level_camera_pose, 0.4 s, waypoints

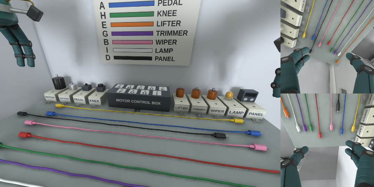R 327 106 186, 17 98 -2, 15 0 99, 98, tips 0 -59 146, 12 56 147, -12 56 147. L -307 54 274, -12 99 0, 27 4 -96, 97, tips 0 59 146, 12 -55 147, -12 -55 147. Base. Head -7 25. Camera 1063, 0 42 91, 100 0 0
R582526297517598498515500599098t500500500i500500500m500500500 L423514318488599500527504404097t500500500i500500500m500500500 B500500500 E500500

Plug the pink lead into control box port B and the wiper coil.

R582541301517598498515499599072t500511500i500482491m500482491 L408535325484599502497501400072t500489500i500518491m500518491 E501500
